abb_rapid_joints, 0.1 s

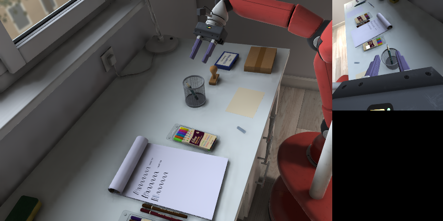R joints -17 14 23 69 48 87 101, 353 419 180, -40 70 -59, 87 50 0, 44. Torso joints 173. Camera -479 729 770, 72 -13 -68, -32 -93 -16
MoveAbsJ [-17.3,14.2,22.9,68.9,47.7,87.4,101.2], vmax, fine, tool0;
g_MoveTo 43.6;
Set_torso [173.3];

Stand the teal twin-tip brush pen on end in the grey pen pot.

Stop;
